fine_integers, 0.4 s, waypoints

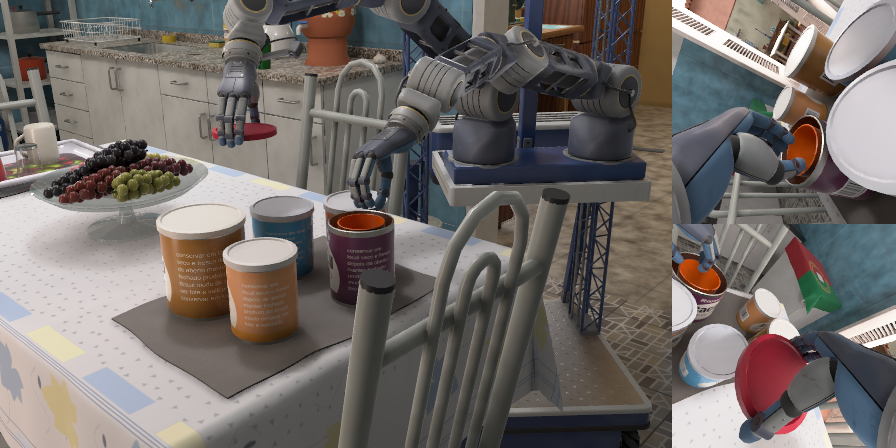R 667 -623 229, 0 1 -100, 99 -17 0, 81, tips 13 -18 100, 18 96 100, 3 92 104, -10 90 102. L 793 -426 148, 29 -10 -95, -56 79 -25, 20, tips 12 -23 104, 18 -56 105, 3 -56 105, -10 -57 102. Camera 1828 -471 493, -94 -1 -35, 0 100 -3
66682,-62261,22893,-23982,-20259,-83,8060,1315,-1814,9951,1755,9608,9981,335,9178,10409,-1019,9041,10207,79325,-42596,14786,-8983,27358,-2716,1990,1239,-2329,10406,1766,-5571,10503,322,-5588,10510,-1009,-5659,10237

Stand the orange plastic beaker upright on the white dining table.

66675,-62253,22906,-23984,-20258,-82,8060,957,-1077,10159,1748,8919,10289,389,8537,10518,-920,8374,10394,80197,-42173,14801,-4039,25874,-978,1986,1280,-2255,10428,1765,-5520,10475,325,-5595,10507,-1011,-5652,10240
